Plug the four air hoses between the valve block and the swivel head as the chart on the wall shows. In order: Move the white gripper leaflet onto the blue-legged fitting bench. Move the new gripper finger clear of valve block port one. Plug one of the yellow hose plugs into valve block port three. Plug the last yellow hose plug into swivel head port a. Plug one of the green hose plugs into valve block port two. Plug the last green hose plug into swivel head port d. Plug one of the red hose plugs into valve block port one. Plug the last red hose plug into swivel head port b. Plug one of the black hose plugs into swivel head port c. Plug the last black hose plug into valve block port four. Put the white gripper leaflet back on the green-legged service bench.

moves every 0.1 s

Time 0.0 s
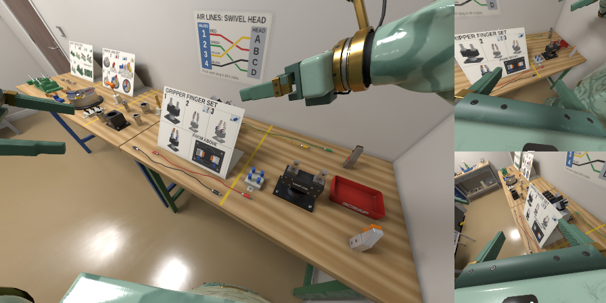C545 R516534324437546563572503570110e613543274 L424544305576549543545508411110e374583250

L500500500500500500460
L508501503498502500460
L520504507496505501460
L533507512493509502478
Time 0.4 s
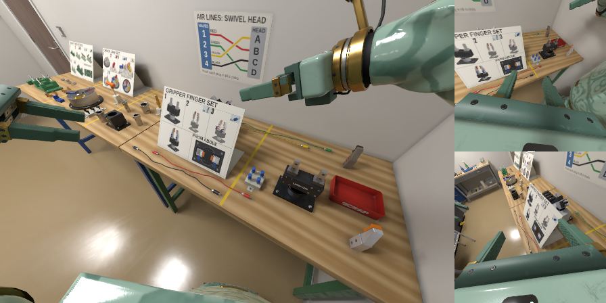C545 R516534324437546563572503570110e613543275 L428545306577550538542505409052e374582253

L543510516490512502500
L548511518489513502500e501477534
L549511518489513502500e508479541
R500499499 L549510518489513502500e518486547
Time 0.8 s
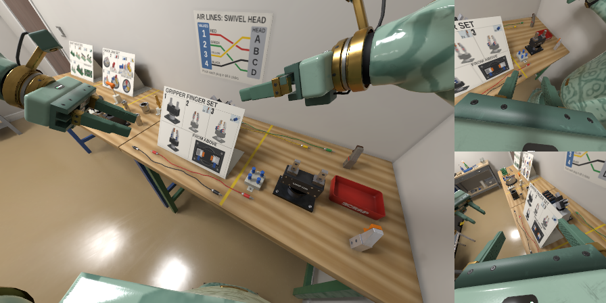C545 R516534324437546563572503569110e613543274 L449551315580559512522489403048e374572266

L549510518489513502500e528492550
L549510519489513502500e536496550
L549510519489513502500e541497547
L549510518489513503500e545495543
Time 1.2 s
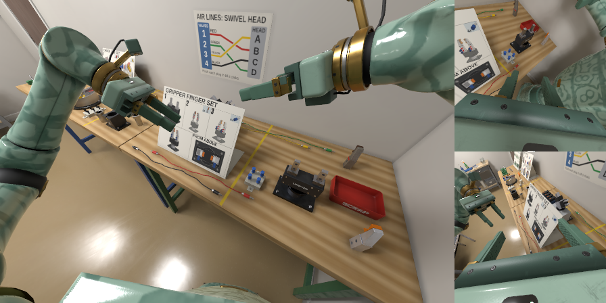C545 R516534324437546563572503569110e613543274 L470555323577562485504473404048e389569287

L548510518489513503500e547493539
L548510518489513502500
L548509518489512502500
L543508517491511503500
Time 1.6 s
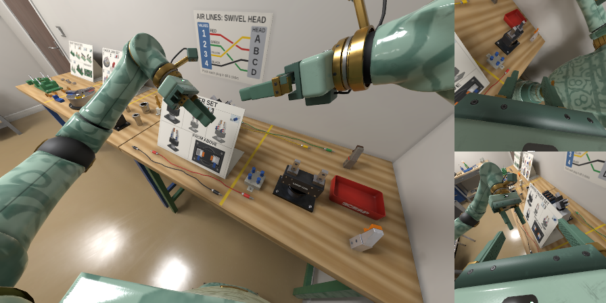C545 R516534324437546563572503569110e613542274 L490560331570560461487456411048e409564303

L536507513492509502500
L524504508495506501500
L513502504498503501500
L505500502499501500500
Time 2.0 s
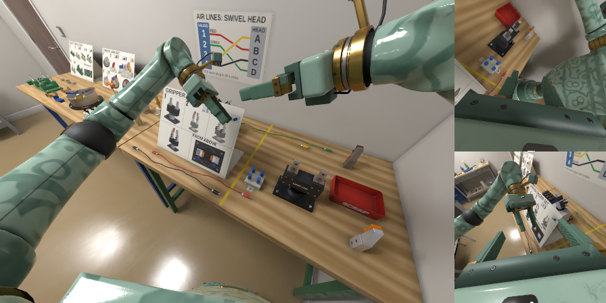C545 R516534324437546563572503570110e612542274 L498561335565558451481450415048e422559309

hold
hold
hold
B501501499
L500500499 B503504498
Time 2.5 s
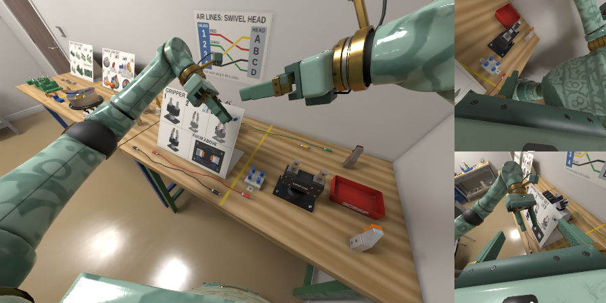C545 R516534324437546563572503570110e612543275 L498561335565558451481450416048e423559309

R500500500 B505509496
B508513494
B511517492
B513522490
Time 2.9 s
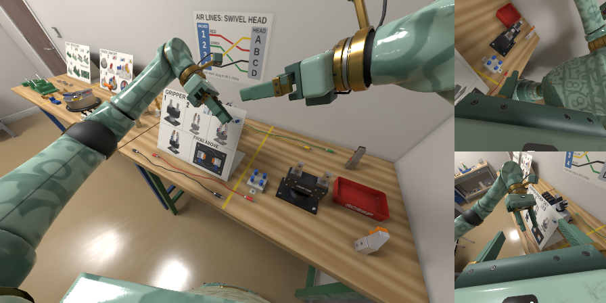C545 R516534324437546563572503570110e612543275 L498561335565558451481450416048e422559310

B515526487
B518529485
B520532484
B522535483
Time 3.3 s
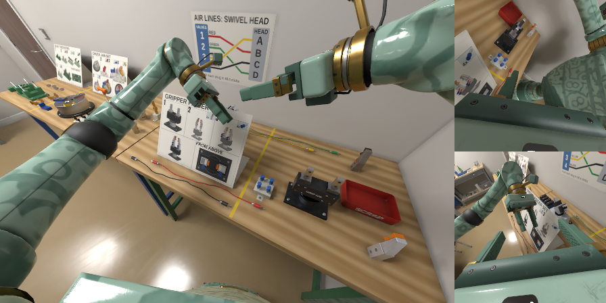C545 R516534324437546563572503570110e613543275 L498561335565558451481450416048e422559309

B523537482
B525540481
B526542480
B527543479
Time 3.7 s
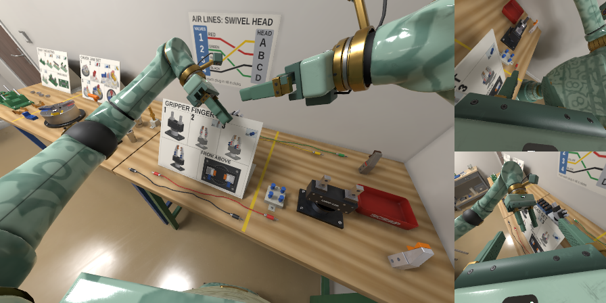C545 R516534324437546563572503570110e613543275 L498561335565558451481450416048e423559309

B527543479
B527544479
B527544478
B527543478
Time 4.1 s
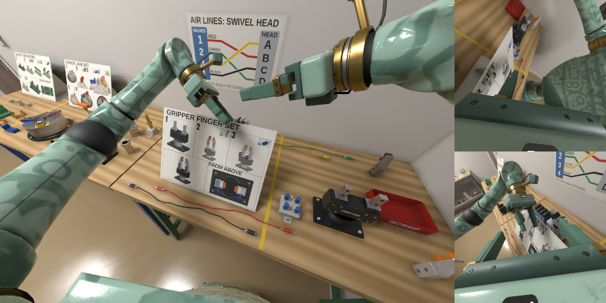C545 R516534324437546563572503570110e613543274 L498561335565558451481450416048e423559309

B527542479
B526541480
B524539481
B523537483
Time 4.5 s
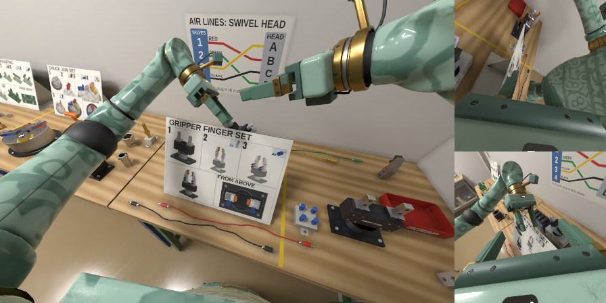C545 R516534324437546563572503570110e613543274 L498562335565558451481450416048e423559309

B521535484
B519531485
B517528486
B515524488
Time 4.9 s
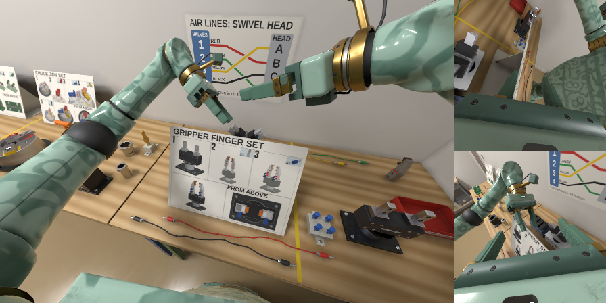C545 R516534324437546563572503570110e612543275 L499562335565558451481450416048e422559310

B513520490
B510516492
B507512494
B504508497
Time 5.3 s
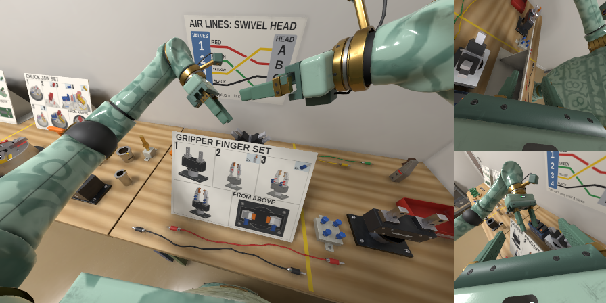C545 R516534324437546563572503570110e613543274 L498562335565558451481450416048e423559309

hold
hold
hold
hold
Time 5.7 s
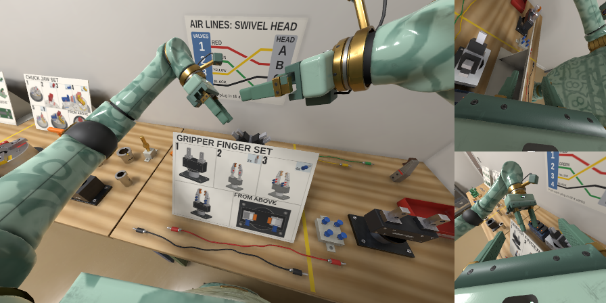C545 R516534324437546563572503570110e612543274 L498561335565558451481450416048e422559309

hold
R509491498499501499460 L502514498
R520482496499502498460 L506526497500501500500
R532476494498503498460 L505520497
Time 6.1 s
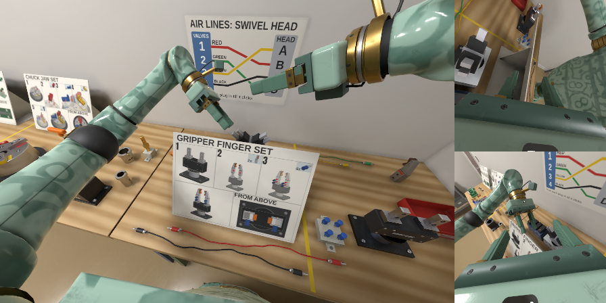C545 R521530323439548563573503569074e615540272 L500567335565558451481450416048e423562308

R540476493497504497460
R545484491497504497461
R549493490497503497500
R551499491497503497500
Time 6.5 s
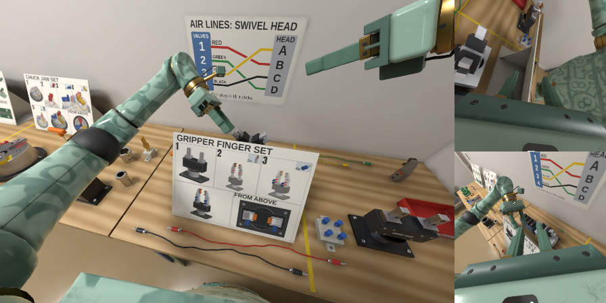C545 R537524321444552564576503565026e624536261 L500569335565558451480450416048e423563308

R552501491497504497500
R551501491497504497500
R551501491497504497500
R551501491497504496500
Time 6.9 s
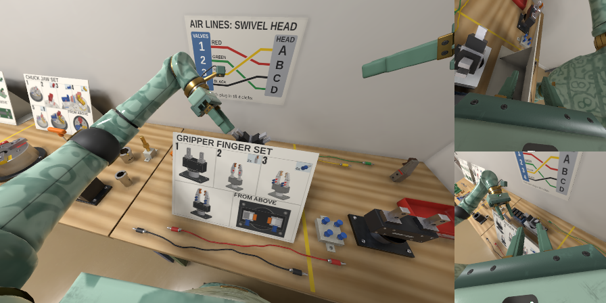C545 R562524316450557565580502560026e632538244 L500569335565558451481450416048e423563308

R551501491497504496500
R551504491497504497500
R549507491497504497500
R541510492497503497500
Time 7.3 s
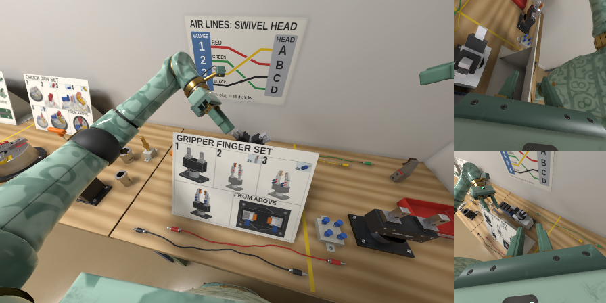C545 R583526313456562565583501555026e636538229 L500569335565558451481450416048e423563308

R531510494497502498500
R519507497
R509503498499501499500
R503501499
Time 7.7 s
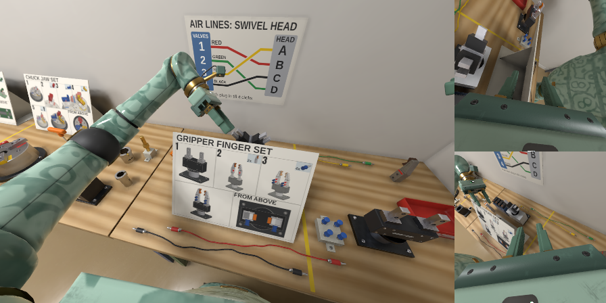C545 R592528311458564564584501554026e637538223 L500569335565558451481450416048e423563308

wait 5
R499499499
hold
hold
hold
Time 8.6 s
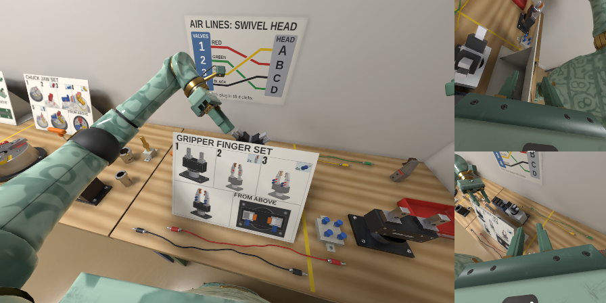C545 R593529311459564565584500554026e637538223 L500569335565558451481450416048e423563308

L507506494
L514512488
L517515485501499500500
L516514486
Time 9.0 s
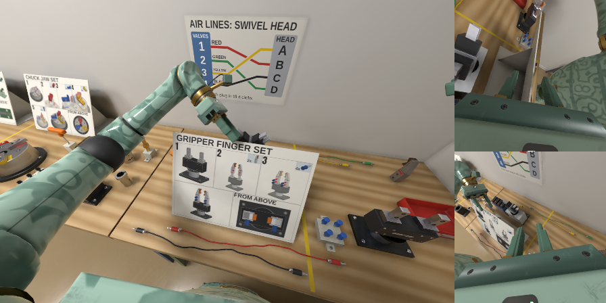C545 R593529311459564565584500554026e637538223 L505573331565558451481450415048e424567307

L515513487
L515512488
L515513488
L514512489
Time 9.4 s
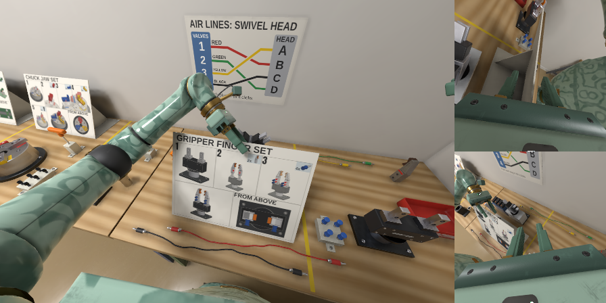C545 R593529311459564565584500554026e637538223 L512580325565558451481450415048e427573305

L508507492
L503503497500500499500
hold
L500502499499500499482
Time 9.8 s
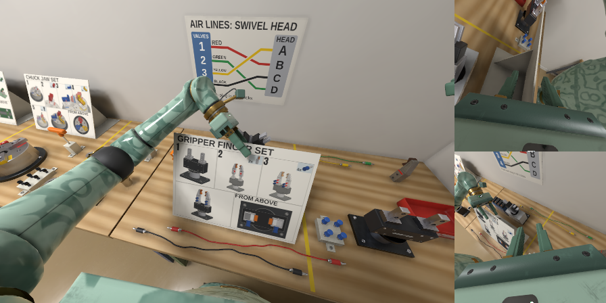C545 R593529311459564565584500554026e637538223 L514581324565559451481450415048e428574305

hold
hold
hold
L501502500500499499470
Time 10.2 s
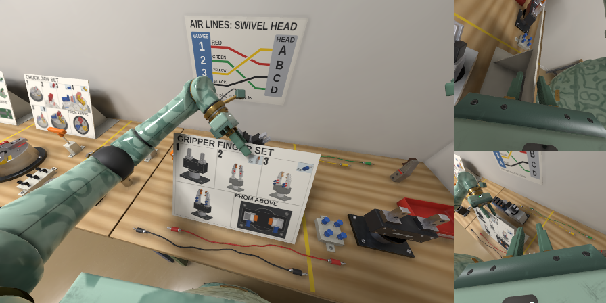C545 R593529311459564565584500554026e637538223 L514581324564559451481450416030e428574305

hold
hold
L500504500
hold
hold
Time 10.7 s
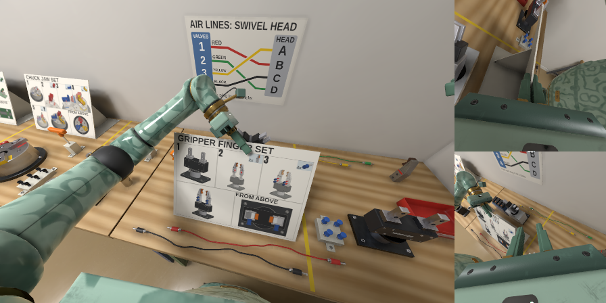C545 R593529311459564565584500554026e637538223 L514580324564560452483450415003e428573305

L499490498
L495476496499499497500e497499500
L484467487500493498500
L473468477500487500500
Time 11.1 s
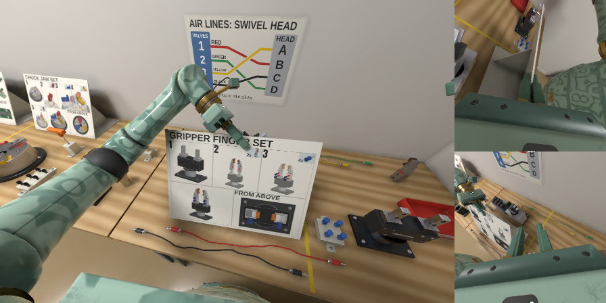C545 R593529311459564564584500554026e636538223 L509571320569558458488451414003e424574304

L467469474499484500500
L465470478499483500500
L464471483498481502500
L463472487499479503500e470498487
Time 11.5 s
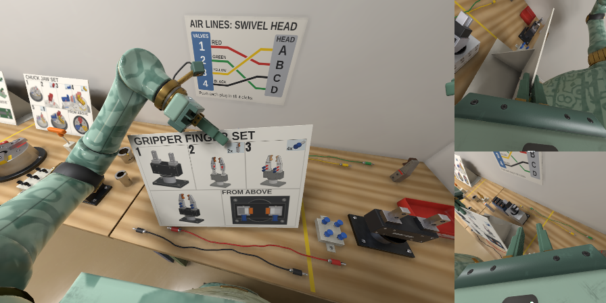C545 R593529311459564565584500554026e637538223 L495558311578557474507451413007e410577298

L463473491499478502500
L463475495498477501500
L463478498498476501500
L464480501498475501500
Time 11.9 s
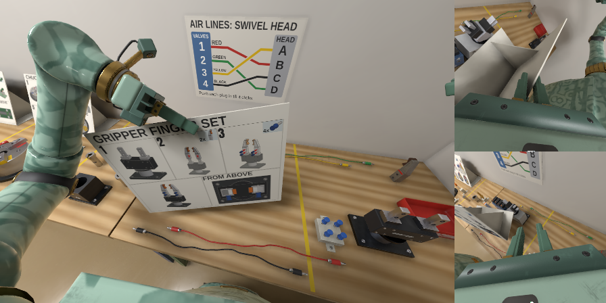C545 R593529311459564565584500554026e637538223 L480548309581558496530452418014e398575292

L464481504498475500500
L464483506498474499500e476494483
L464485509498473499500e478495482
L465486511498473499500
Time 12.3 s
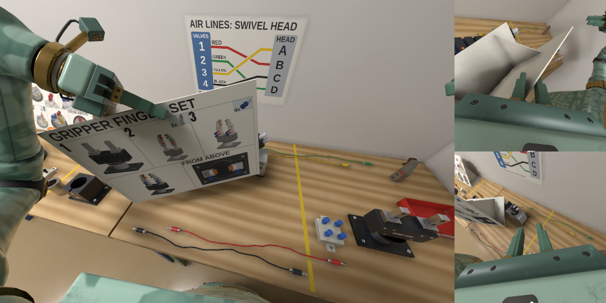C545 R593529311459564565584500554026e637538223 L466542312580558517550452428019e388572286

L465488513498472499500
L465490514498471499500
L465492516498470498500
L466494517499469497500
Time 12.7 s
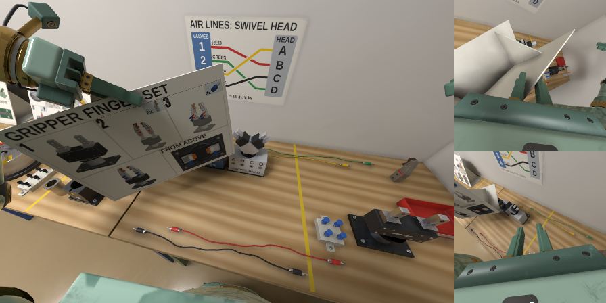C545 R593529311459564565584500554026e637538223 L454539317573560533566453441020e379567279

L467495518499468496500e487501482
L468496520500468495500e491504485
L469498519499477499500
L470497523500479500500
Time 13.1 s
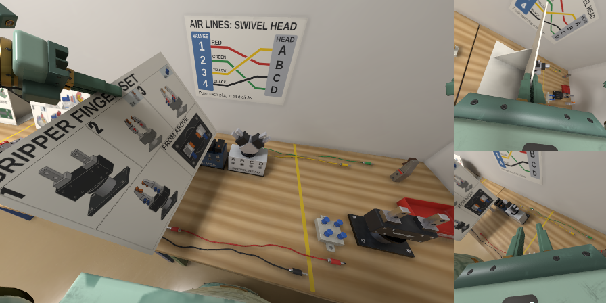C545 R593528311459564565584500554026e637538223 L439537326554558561583451473006e374566272

L470499524501480500500
L472499522500480499500
L473499523500480500500
L474498524500481500500
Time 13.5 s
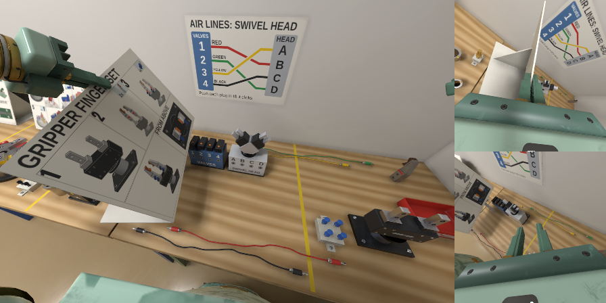C545 R593528311459564565584500554026e637538223 L427537336534558574587451499003e371562268

L475499525500481500500e499492503
L477499524500482499500e501492505
L486498515500489499500
L495498505
